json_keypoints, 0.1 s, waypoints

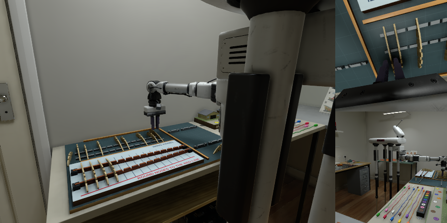R 848 -78 67, -1 0 -100, 1 100 0, 16. Base. Camera -5 346 388, 84 -49 -24, -51 -86 0
{"arm": {"points": [849.0, -78.2, 186.9, 848.1, -95.8, 66.9, 848.3, -60.3, 66.9]}, "base": [0.0, 0.0, 0.000]}

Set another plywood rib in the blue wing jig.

{"arm": {"points": [848.9, -78.2, 175.4, 848.2, -95.9, 55.4, 848.3, -60.3, 55.4]}, "base": [-0.3, 0.0, 0.000]}
